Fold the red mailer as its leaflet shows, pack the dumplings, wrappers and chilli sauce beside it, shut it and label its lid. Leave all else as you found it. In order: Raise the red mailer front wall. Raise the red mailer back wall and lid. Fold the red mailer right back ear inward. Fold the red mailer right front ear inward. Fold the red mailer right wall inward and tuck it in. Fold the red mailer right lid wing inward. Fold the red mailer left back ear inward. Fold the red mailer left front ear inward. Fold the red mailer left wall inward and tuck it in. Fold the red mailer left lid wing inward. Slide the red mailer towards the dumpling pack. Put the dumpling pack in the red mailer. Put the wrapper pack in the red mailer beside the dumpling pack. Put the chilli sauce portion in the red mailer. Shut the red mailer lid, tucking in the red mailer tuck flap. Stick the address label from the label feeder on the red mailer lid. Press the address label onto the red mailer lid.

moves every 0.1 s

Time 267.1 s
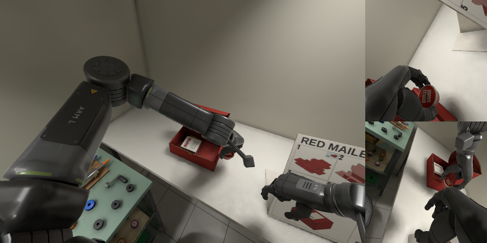C541 R561609284500600500434500575029t515516624i515577625m506543574r491540566l479539560e630565209 L537613333492599513418501442042t515481624i524424625m506425625r490458557l478459553e449536329 E522538

L465499513499479501500
L466501515500479501500
L474509520500480500500
L482519525500481500500e499512503
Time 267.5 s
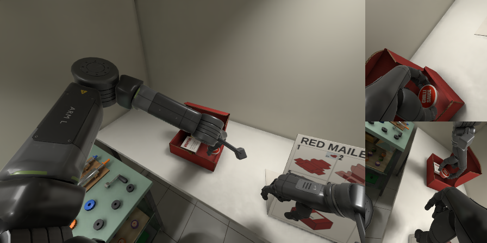C541 R561609284500600500434500575029t515516624i515577625m506543574r491540566l479539560e630565209 L526613337488599510435500424042t515481624i524424625m506425625r490458557l478459553e442537330 E522538

L491528528500485500500e508515503
L498533525500489500500
L502535517
L503533509
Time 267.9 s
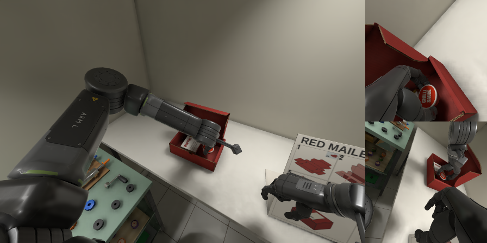C541 R561609284500600500434500575029t515516624i515577625m506543574r491540566l479539560e630565209 L523626348486599507451499413042t515481624i524424625m506425625r490458557l478459553e445544331 E522538

L501530503
L499525500
L499514499
L499505499
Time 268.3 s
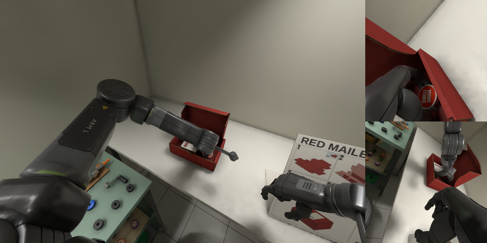C541 R561609284500600500434500575029t515516624i515577625m506543574r491540566l479539560e630565209 L524636349486599507451500413042t515481624i524425625m506425625r490458557l478459553e448552331 E522538

hold
Lt499495500i499503500m500504499
hold
Lt500497500i500501500m500502500
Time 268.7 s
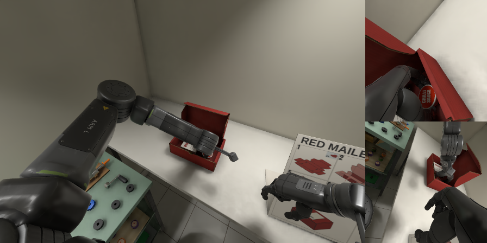C541 R561609284500600500434500575029t515516624i515577625m506543574r491540566l479539560e630565209 L524637349487599507451500413042t515481624i523425625m506425625r490458557l478459553e448552332 E522538

Lt501500500i501500500m500499500
Lt501501500i500499500
Lt500501500i500498500m500498500
Lt500502500i500497500m500498500
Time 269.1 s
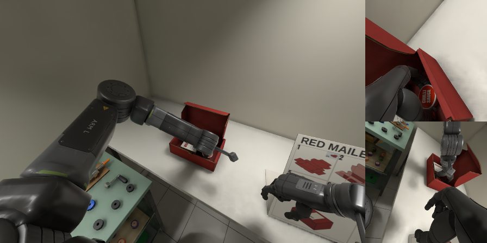C541 R561609284500600500434500575029t515516624i515577625m506543574r491540566l479539560e630565209 L524637349486599507451500413045t515483624i524424625m506423625r490458557l478459553e448552332 E522538

Lt500503500i500497500m500497500
Lt500507500i500493500m500493500r500501502l500501502
Lt500507500r500501504l501502503
Ll501502503
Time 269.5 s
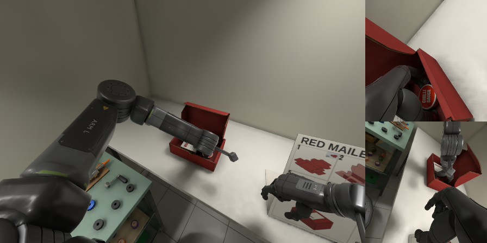C541 R561609284500600500434500575029t515516624i515577625m506543574r491540566l479539560e630565209 L524636349486599507451500413057t515489624i524417625m506417625r490459559l478460554e448552332 E522538

Li500498500m500498500l501502503
Lr500500502l500500502
Lr500500502l500500502
R497500505500504501500t500499500i500502500 L499492499r500500502e500493500
R493501513499511503500 L499479499r500500502l500500502e498484499
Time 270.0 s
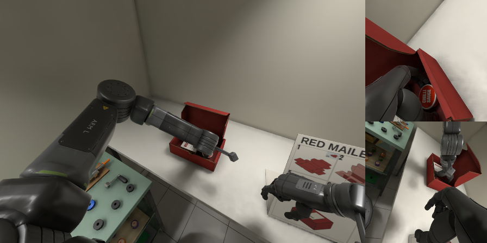C541 R561609284499600500435499576029t515516624i515577625m506543574r491540566l479539560e630565209 L524636349486599507451500413061t515491624i524415625m506415625r490459563l479462558e448551331 E522538

R490502521499517505500t500497500i500503500 L498469498r500500502e496479498
R488502524499520506500 L498464498r500500502
R488503524499520507500t500497500i500503500 L495465493
R488503524499520507500 L490464485
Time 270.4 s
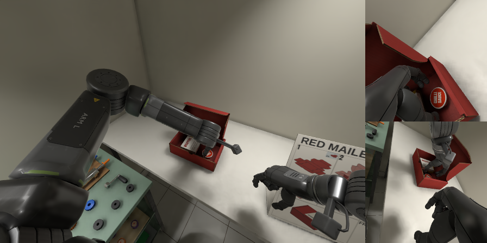C541 R557611293491600499456497590034t515513624i515581625m506543574r491540566l479539560e629568218 L523624348487599508451500413061t515491624i524415625m506415625r490459566l478462559e445543331 E522538

R488503524499520506500t500497500i500503500 L486464479
R488503524499521506500 L484463478e482476494
R488502524499520506500t500497500i500502500e492510527 L484461485499500499500t500499500i500501500m500501500e481474492
R488502524499520506500 L484457494498500498500
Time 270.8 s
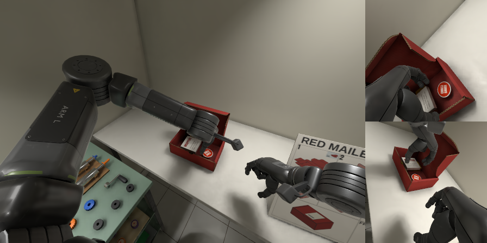C541 R553612302483599501482496598038t515510624i515583625m506543574r491540566l479539560e626573228 L518609340487599508451500413061t515491624i524415625m506415625r490459566l478461559e438534328 E522538

R488502523499520506500t500497500i500503500 L485455502498499498500t500497500i500502500
R488503523499520506500 L486455506498500498500t500499500m500501500
R489503523499520506500t500497500i500503500 L487455508498500497500t500498500i500502500m500501500
R489503523499520506500 L487455509498500497500t500499500i500501500m500502500e475485488
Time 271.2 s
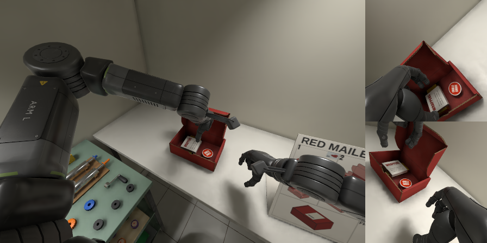C541 R548613312476597505509497600043t515507624i515586625m506543574r491540566l479539560e621578238 L513592342491599505451500413058t515489624i524417625m506416625r490459566l478461559e427527324 E522538

R489503523499520506500t500497500i500503500 L488457512498500497500t500498500i500502500m500501500e479486488
R488503523499520506500 L490459518498500497500t500493500i499504500m500503500r500500498l501499499
R488503523499520506500t500497500i500503500 L494465527498500497500t500499500i500501500m500501500r500500501l501499500
R488503523500520506500 L498475535498500497500
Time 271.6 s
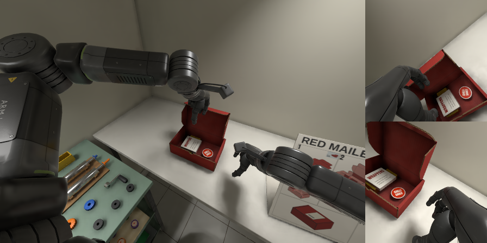C541 R544615321470595510535501594047t515504624i515590625m506543574r491540566l479539560e614583249 L509577349495600502451499413051t515485624i523420625m506419625r490459565l479461559e421523321 E522538

R489503523500520506500t500497500i500502500e478509524 L502486541l500500501
R489503523499520506500 L505495544499500498500
R489503522499520506500t500497500i500503500 L507500544t500501500
R489503522499520507500 L508502544500500498500e518507508
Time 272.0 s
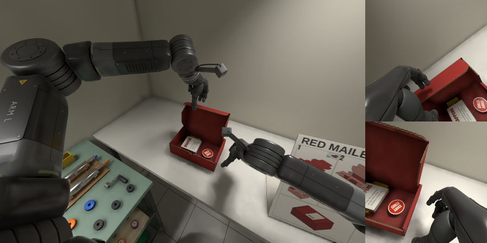C541 R539616331466592518558506581052t515501624i515592625m506543574r491540566l479539560e605587258 L511574366497600500451498413054t515487624i524419625m506418625r490459567l479461560e424526323 E522538

R489503522499520507500t500497500i500503500 L509501544500500498500
R489503523499520506500 L508501544
R491502517499516504500 L506501535500500499500
R495500509500509502500 L503501518
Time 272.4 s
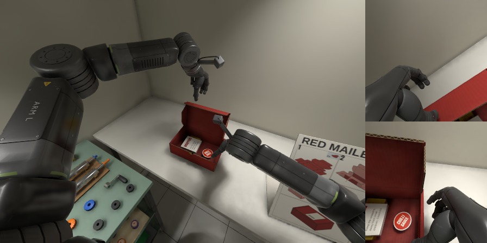C541 R535618339464590525575512565056t515499624i515595625m506543574r491540566l479539560e595590266 L514575381499600499451498413054t515488624i524419625m506418625r490459567l479461560e432529326 E522538

hold
hold
hold
hold
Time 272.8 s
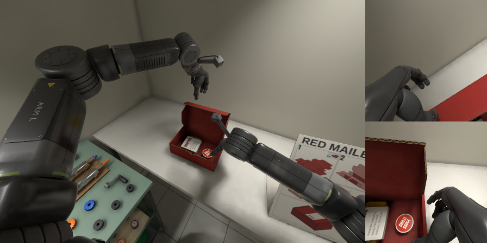C541 R535618340464589527578513561056t515498624i515595625m506543574r491540566l479539560e594591266 L514575384499600499450499413054t515488624i524419625m506418625r490459567l479461560e432530326 E522538

hold
R501500499 L502499499
R502500499
hold
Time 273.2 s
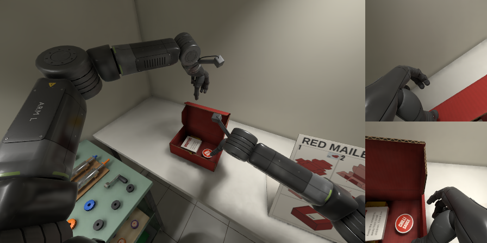C541 R535618340464589527578513561056t515498624i515595625m506543574r491540566l479539560e594591266 L515575384499600499451499413054t515488624i524419625m506418625r490459567l479461560e433530326 E522538

hold
hold
R501507499 L500503497
R502515499e502504496 L499507495500499500500
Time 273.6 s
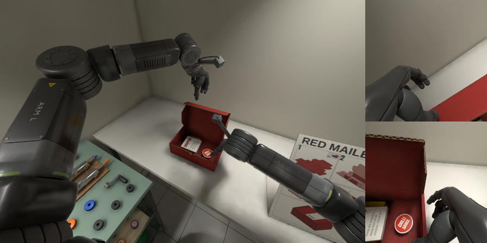C541 R535620340464589527578513561056t515498624i515595625m506543574r491540566l479539560e594591266 L515576383499600499451499413054t515488624i524419625m506418625r490459567l479461560e433530326 E522538

R502520498 L498510494
R502518497500498500500t500501500i500499500 L498509495
R500512495500492501500 L498510495
R500505495501488501500 L497510493
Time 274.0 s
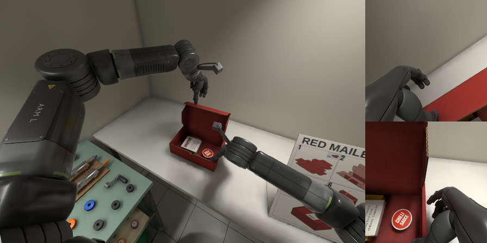C541 R535626340462589524574513566055t515499624i515594625m506543574r491540566l479539560e596593263 L514580382499600499451499413054t515488624i524419625m506418625r490459567l479461560e431531326 E522538

R500500496501491501500 L493512485497500502500
L489513477493500504500e491500498
R500499498500499500500 L485515473491500505500e490498497
Rt498499500 L485516472491500505500
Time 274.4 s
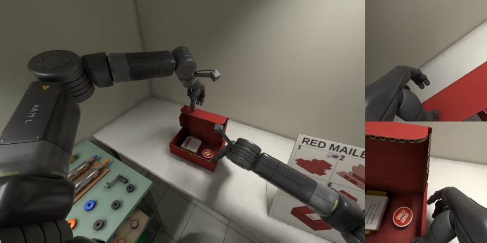C541 R535626339460589523570513570053t516501624i515594625m506543574r491540566l479539560e598593261 L509586373495599491452489413054t515487624i524419625m506418625r490459567l479461560e428531325 E522538

L485518472491500505500
L486519472493500504500
Rt497498499 L486521473497500501500
L486522474503500499500
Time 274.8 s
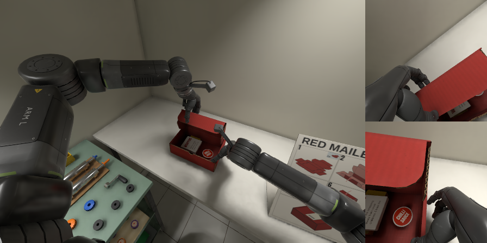C541 R535626339460589523570513570054t516500624i515594625m506543574r491540566l479539560e598593261 L503593363491598484452482414056t515488624i524418625m506418625r490459567l479461560e422533324 E522538

L486522475509500496500m500501500
Rt496498500 L488520477514500493500
L490519480516500491500e473513491
L492517483516500491500e477514492
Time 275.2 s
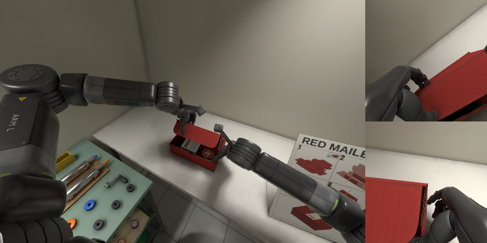C541 R535626339460589523570513570054t516500625i515594625m506543574r491540566l479539560e598593261 L499601356501600502452502412056t515489624i524418625m506418625r490459567l479461560e411537321 E522538

L494515486515500491500e479515493
L495514488515500491500t500496500i499502500m500502500r500500499
L497512491516500491500t500492499i499504500m500504499r500500498l500500498
L498511494517500491500r500500497
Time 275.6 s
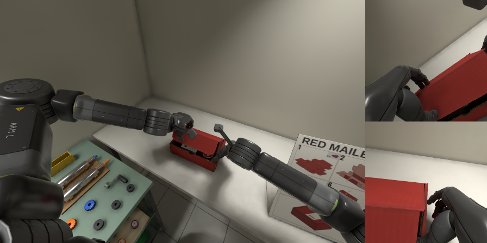C541 R535626339460589523570513570054t515500625i515594625m506543574r491540566l479539560e598593261 L498606353512597523453526415052t515486624i523419625m506419625r490459565l479461559e404544319 E522538

L500508497518500490500t501493500i500504500m500504500r500500497l500500497
L501507499518500490500t501494500i500505500m500504500
Rt496498499 L501507499518500490500m500504500
L501508499518500490500t500494500i500504500m500504500r500500499
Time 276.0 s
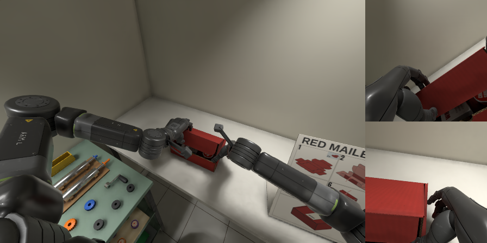C541 R536626339460589523570513570054t515500624i515594625m506543574r491540566l479539560e598593262 L498609353524586544458550424045t515483624i524423625m506423625r490459563l478461556e401554318 E522538

L500509498515500491500i500504500m500504500e499523498
L500511497512500494500t500494500i500504500e501517500
L499512496506500497500t501494499i500504499m500504499
R501498499t496497499 L499513495500500500500t501494499i500504499
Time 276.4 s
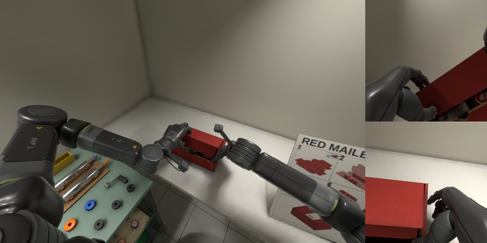C541 R536627339460589523570513570054t515500624i514594625m506543574r491540566l479539560e598593262 L498613353530578554463562431039t515480624i524426625m506426625r490460562l478461556e401562317 E522538

R501493498 L499509496t501494499i500504500
R502486497
R505483491t497497500 L501501500500500501500
R508484484 L501501500499500502500
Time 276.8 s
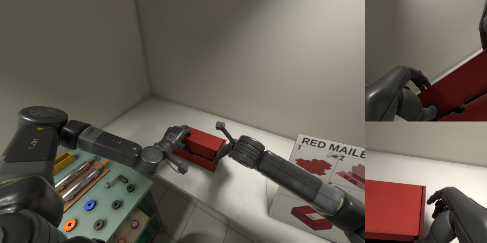C541 R537622338461589523570513570056t512498624i515594625m506543574r491540566l479539560e599592262 L497615352530579553462561430038t515479624i524427625m506426624r490460562l478461556e400563317 E522538

R510489483t501499500 L500503498494500504500
R510492488t503502500 L499504496488500507500t500496499i500502499
R510494492e510494494 L498504495485500508500t500499500i500501500m500501500
R510493492 L498503494485500509500t500501500i500499500m500499500
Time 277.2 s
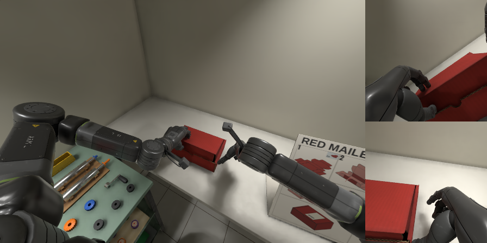C541 R540619333460589523570513570055t514499624i515594625m506543574r491540566l479539560e603591258 L496617350523589541458546422037t515478624i524426625m506426625r490460562l478461556e400559317 E522538

R510493492 L498503493486501508500t500503500i500499500e503484502
R509493491 L498502493488501507500t500502500m500501500e505483503
R509493491 L498504494489500506500t500502500m500501499e504487503
R509494491 L497506494490500506500t500503500i500498500m500499499
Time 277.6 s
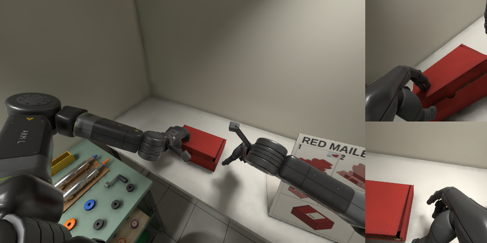C541 R543617330460589523570513570055t514499624i515594625m506543574r491540566l479539560e607589256 L495618347515595527454531417041t515480624i524425625m506424625r490460562l478461556e401553318 E522538

R510492492 L498506495490500506500t500507500i500493500m500494500r500500501l500500501
R509494492 L498506495490500506500t500504500i500496500m500496500r500500502l500500502
R509494491 L499508497492500505500t500505500i500494500m500493501
R509494492 L500508498494500503500m500494501r500500502
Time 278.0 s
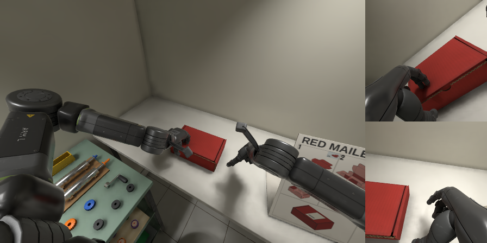C541 R547614327460589523570513570055t514499624i515594625m506543574r491540566l479539560e610588253 L494621346508599514452516414055t515487624i524418625m506417625r490460564l478461558e403551319 E522538

L500506499i499496500r500500502l501500501
R503497497 Li499500500m500497501
Li500502500
R500499499 Ll500500501
hold
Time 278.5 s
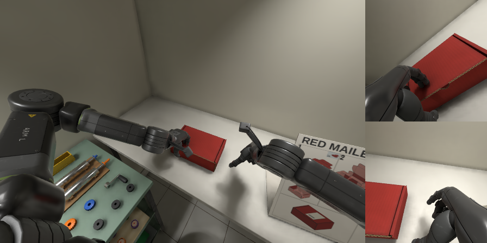C541 R548614326460589523570513570055t514499624i515594625m506543574r491540566l479539560e611587251 L494622345507599512452514413058t515488624i524417625m506414625r490460566l479461559e404551320 E522538

Lm500500501
hold
Rt501499501i502502501m500500504
Rt501495500i504505500m499503520 Lt500501501m500501500
Rt500492500i506509500m499525542
Rt500491499i506506500m500549543
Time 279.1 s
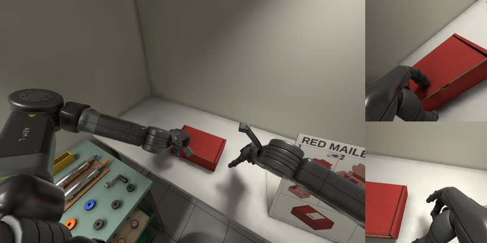C541 R548614326460589523570513570065t515494624i519600625m505548599r491540566l479539560e611587251 L494622346507599512452514413058t515489625i524418625m506415626r490460566l479461560e404551320 E522538

Rt500494499i505504500m501556526
Ri503503499m501532509
Rm501518500 Lm500501499
Rt500499500 Lm500502499
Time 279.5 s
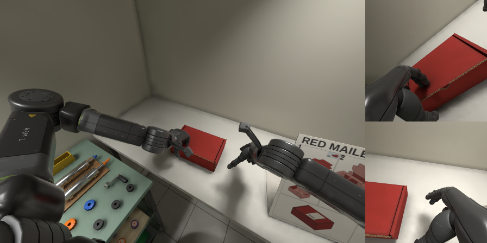C541 R548614326460589523570513570096t515488623i524605624m506602626r491540566l479539560e611587251 L494623346507599512452514413058t515489625i524418625m506415626r490460566l479461560e404551320 E522538

R500498499501499499500t500502501i500498501m500502499 L500497499
R497495497504497496500t500504501i500495502m500497500 L497486497
R493491494509495492500t500502501i500495501m500499500 L494474495500501501500t500499499m500502500
R490489492512494489500t500503501i500499500m500499500 L492471494500505501500t500496499i500503500l500500499
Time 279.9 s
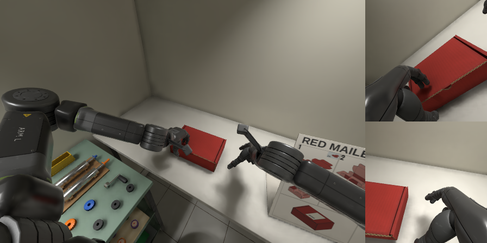C541 R547612326464590526568506573096t515491624i524601626m506603626r491540566l479539560e611587251 L493618345507599512452514414057t515489625i524418625m506417625r490460566l479461560e402549318 E522538

R489488492513493488500t500509502i500498500m500497500r500501499l500501499 L491475494499509501500t500499500i500501500l501500500e482486487
R489489493513493488500t500502500m500498500r499500500l500501500 L491482494498511502500l501500500
R490488493513493488500t500502500i500495500m500495500 L492486495498512502500t500500501i500500501m500501500
R490490493512494488500t500501499i500496500r500500501l500500501e499498506 L493490495498512502500t500499500i500501500
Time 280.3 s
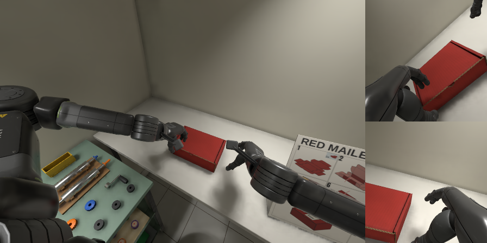C541 R544609324476589539560482578089t515495625i524598626m506600625r490540566l479540559e610587252 L489612343506599509440511421054t515488625i524419626m506419625r490460566l479461559e396546313 E522538

R491489493512494488500t500503500i500496500m500495500e499497506 L493490495498512502500
R490489493512493489500t500503500i500496500m500495500e499497505 L492490495498512502500t500496499i500502499m500502500
R491489493513493489500t500504500i500496500m500495500 L493490495498512502500t500499500i500501500
R491490493513493488500i500496500m500495500 L493490494499512502500m500501500
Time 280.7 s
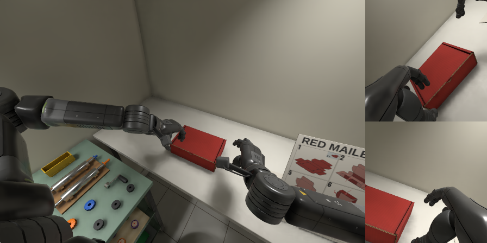C541 R540604322485585551548461578079t515500625i524593626m506594625r490540566l478539560e610586254 L486608341505600506428507431049t515485624i524421625m506420625r490460566l479461559e390544308 E522538

R491490493513493488500t500503500i500496500m500495500 L493490494499513502500
R491490493512493488500t500503500i500496500m500495500 L493490494498513502500
R491490493512493488500t500506500i500496500m500495500e499496504 L493491495498512502500e493496492
R491490493512494489500t500503500i500496500m500495500e499495504 L493490495498512502500t500495500i500502500m500502500
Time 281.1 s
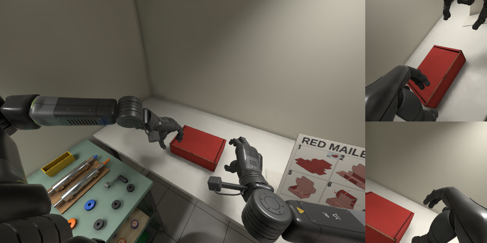C541 R537600320494577564533441574068t515504625i523587626m506587625r490540566l478539560e609585255 L483604339503600503417504444050t515486624i524421625m506421625r490460566l479461559e387543305 E522538

R491490493513493489500t500505500i500496500m500495500 L493490495498512502500t500498500i500501500
R491490493513493488500i500496500m500495500 L493490495498513502500t500495500i500503500m500502500
R493491494512494489500i500496500m500496500 L494491495499512502500t500501500i500501500m500500501
R495493496508496493500t500503500i500497500 L497494496499508501500
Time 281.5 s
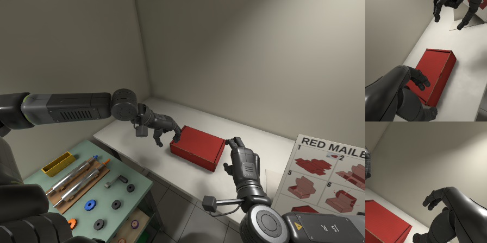C541 R533597319499565576516426565058t515509625i523582626m506581625r490540566l478539560e609585256 L480601338501600501409501458044t515482625i524423625m506423625r490460566l479461559e385543303 E522538

Rt500503500 Li500499500
Rt500504500 L500499499
R501500499t500504500i500497500m500497500r500500499l500500499
Rt500510499i500493499m500494499r500500497l500500497 Lm500500499
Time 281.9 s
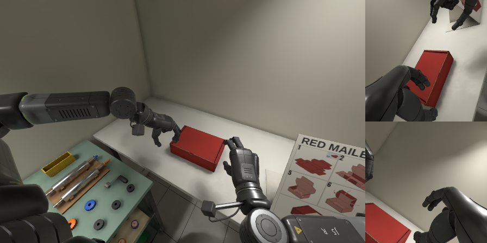C541 R533596318499563577513423563052t515513625i523580626m506580626r490540566l478539560e609584256 L480601337500600500408500461047t515484625i524423625m506422626r490460566l479461559e384543302 E522538

Rt500502500i500499500m500499500r499500500l501500500 E492500
Rt500507499i500498500m500498499r500500499l501500499 E471498
Rt501512498i500496500m500496499r500500497l500500498 E440496
Rt501514497i500494499m500494498r500500497l500500497 E406493
